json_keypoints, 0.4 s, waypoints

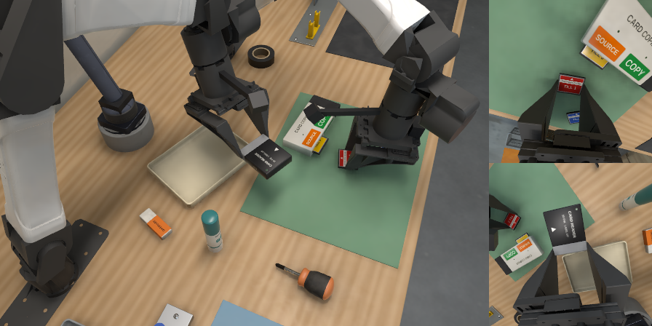R 274 -6 900, 32 -13 -94, -45 -89 -3, 54. L 424 95 818, -8 -1 -100, -25 97 1, 42. Camera 453 -402 1417, -27 54 -80, 92 40 -3
{"right": {"points": [235.4, 9.6, 1013.1, 290.1, 27.0, 901.4, 256.9, -39.0, 899.3]}, "left": {"points": [432.7, 96.5, 938.1, 415.8, 124.9, 818.6, 431.4, 64.9, 818.3]}}

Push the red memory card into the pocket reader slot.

{"right": {"points": [236.5, 9.6, 1012.5, 288.9, 22.1, 900.6, 259.5, -34.6, 898.7]}, "left": {"points": [439.1, 77.9, 946.9, 420.7, 96.7, 827.0, 445.1, 50.7, 827.3]}}
